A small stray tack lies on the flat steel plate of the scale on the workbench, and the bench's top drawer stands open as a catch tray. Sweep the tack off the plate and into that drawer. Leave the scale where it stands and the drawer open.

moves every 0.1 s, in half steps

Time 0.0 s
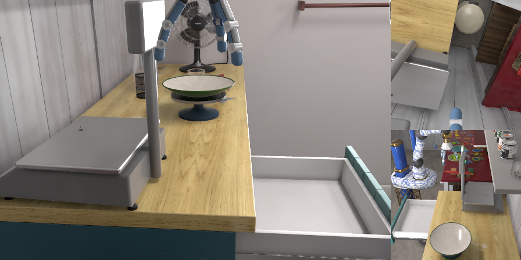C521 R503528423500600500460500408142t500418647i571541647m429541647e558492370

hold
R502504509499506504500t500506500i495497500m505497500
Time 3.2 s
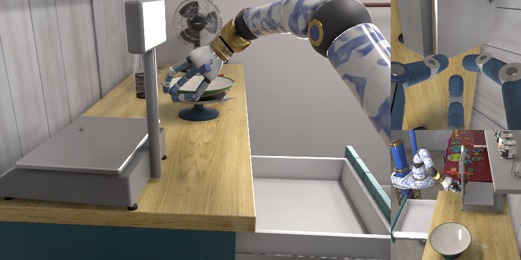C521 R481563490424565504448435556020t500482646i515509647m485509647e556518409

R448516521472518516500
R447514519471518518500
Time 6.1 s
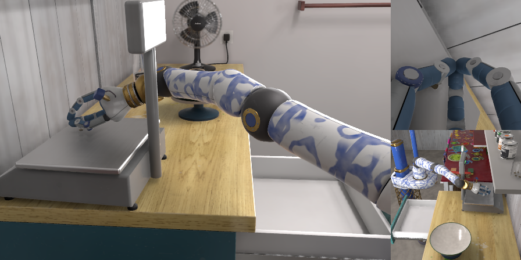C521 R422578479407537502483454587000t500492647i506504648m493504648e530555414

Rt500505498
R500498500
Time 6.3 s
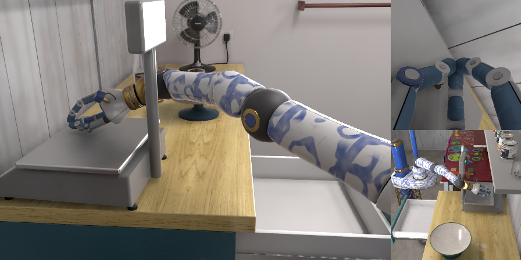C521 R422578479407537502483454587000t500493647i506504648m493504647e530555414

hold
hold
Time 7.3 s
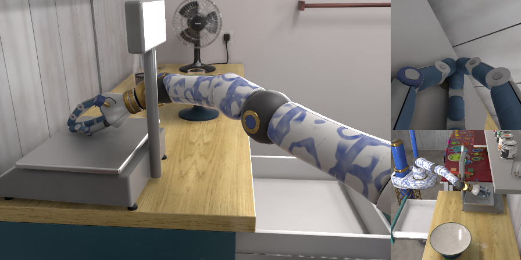C521 R422581479407537502483454587000t500493647i506504648m494504647e530556414

R500498500
Rt500504498
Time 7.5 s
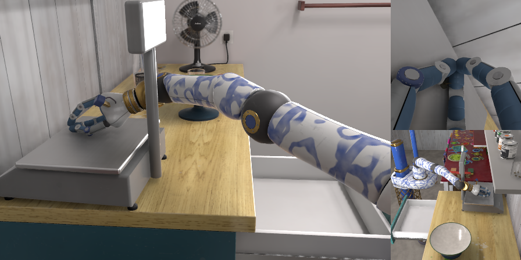C521 R421580479407537502483454587000t500493647i507504648m494504647e530556414

hold
Rm506496497
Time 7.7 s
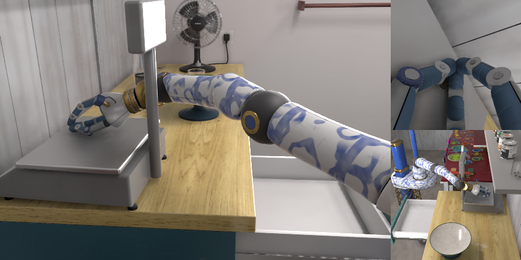C521 R421580479407537502483454587000t500493647i506504647m494504647e530556414

hold
hold
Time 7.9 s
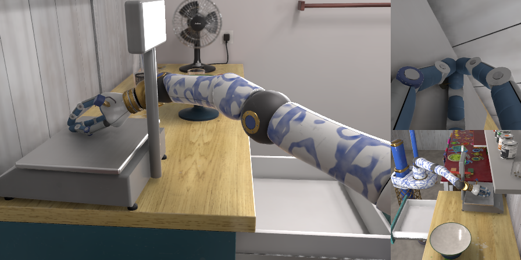C521 R421580479407537502483454587000t500493647i506504647m494504648e530556414

R512500503
R521498505502500500500
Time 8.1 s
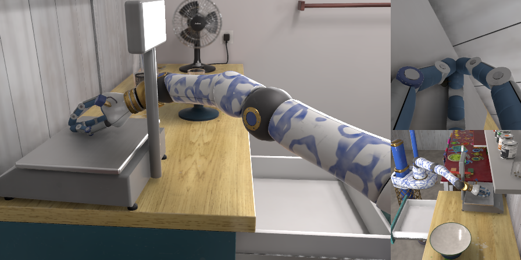C521 R423580480407537502483454587000t500493647i507504647m494504648e531555414

R527498506m505496497
R528498504500498498500m505496496
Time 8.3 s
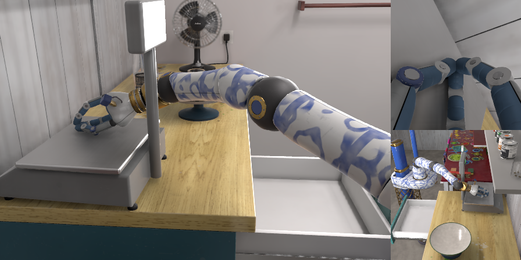C521 R426580480407537502483453587000t500493647i506504647m494503648e533550415

R533500510
R538500515500496500500t500506497i491495495m508496495
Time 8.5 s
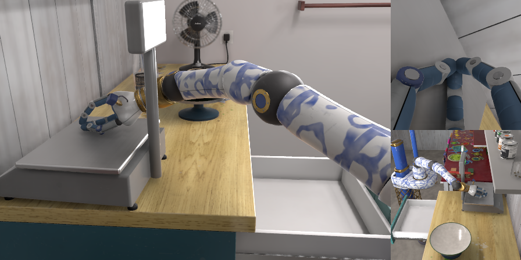C521 R428580481407537501483453587000t500493647i507504647m494502646e535547415

R543500520500494500500t500504497i493496496m506498497
R549500528500494500500t500503498i494496497
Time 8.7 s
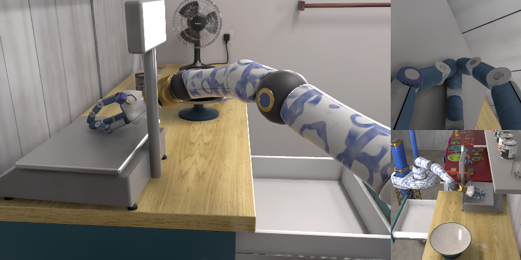C521 R434580484407537499480453586000t500493646i506504647m495501646e537548417

R554498531500494500500m505499498
R562500533500494500500t500504499i493496497m506499498
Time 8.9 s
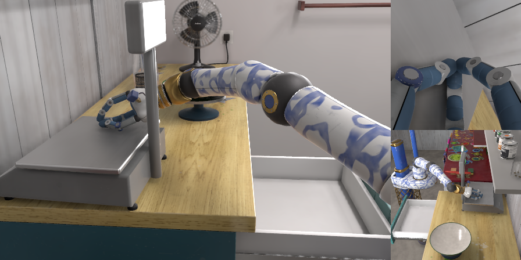C521 R438580486407537498479453586000t500493646i507504648m495501646e540549419

R571500533
R573500529500496498500
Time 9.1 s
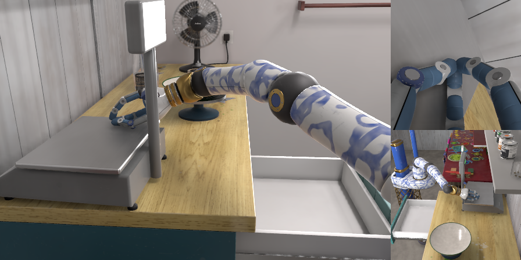C521 R446580490407537497478453586000t500493647i507504648m495501647e543549421

R581498521500500492500t500504498
R584498511499506485500
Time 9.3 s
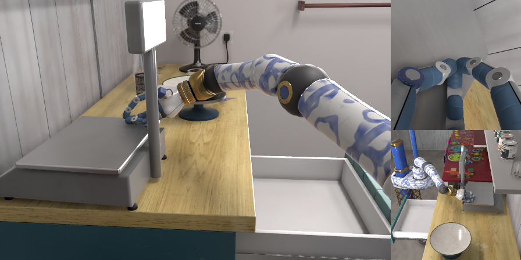C521 R456580493409540497477454586000t500494647i507504648m495501647e548546422

R589496498500512482500
R588496491501516480500
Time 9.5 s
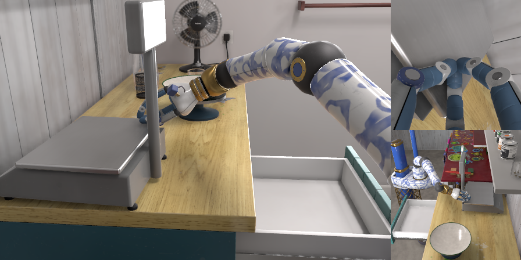C521 R465580492411546501478455587000t500494647i507504648m495501647e552536420

R588496485499516477500t500504498i492495495m507498497
R586494483498516473500t500505498i491495495
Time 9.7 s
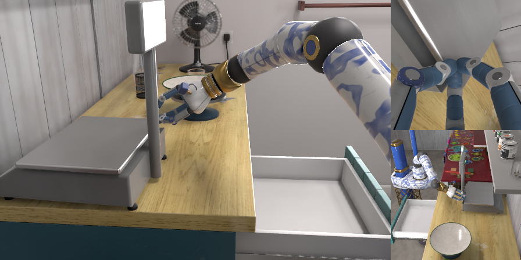C521 R475580491416553507480457588000t500494647i507504648m495501647e556525415

R576494482496512474500t500505497i490494494m508497496
R559492485499506477500t500506497m509497495
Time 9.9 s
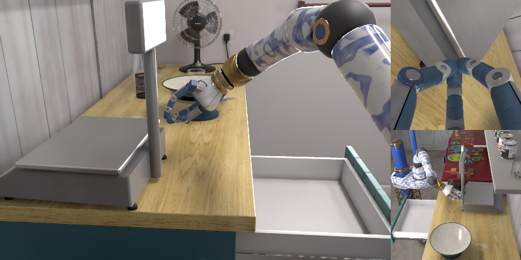C521 R483580489421560510480460589000t500494647i507504648m495501647e558518411

R539494490508496481500
R522494493518486484500
